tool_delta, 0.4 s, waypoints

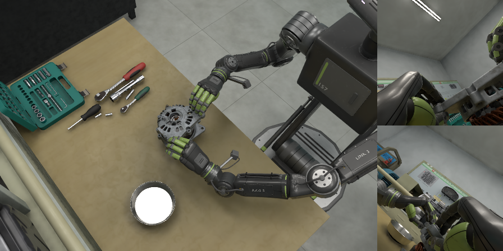R 33 1079 633, -50 48 -72, -13 -87 -48, 14, tips 19 31 124, 20 63 125, 4 57 124, -12 53 120, -28 59 110. L -58 1081 521, -77 33 55, 28 95 -17, 10, tips 14 -33 123, 17 -57 125, 3 -59 125, -12 -54 121, -28 -56 109. Camera 1968, -1 88 47, 100 1 0

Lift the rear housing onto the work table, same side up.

R503496501502499495486t491537482i501481493m500496499r500500500l500501500 L498503497505500499490t506467485i503518492m501510495r500500500l500500500
